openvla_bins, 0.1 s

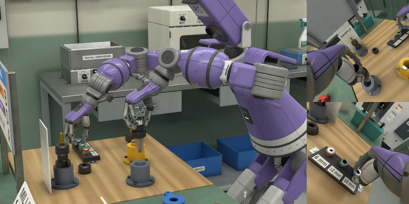R -272 141 1857, 2 97 25, -86 14 -50, 16, tips 15 31 124, 24 61 126, 6 62 125, -11 42 56. L -45 67 1561, 1 97 26, 98 -6 19, 20, tips 17 -28 124, 24 -64 125, -1 -62 124, -10 -42 56. Base. Camera 636, -1 -97 -25

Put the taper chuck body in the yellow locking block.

128 128 128 128 128 128 3 128 128 128 128 128 128 128 128 128 128 128 128 127 126 136 128 141 131 15 128 128 128 128 128 128 128 128 128 128 128 128 128 128 128
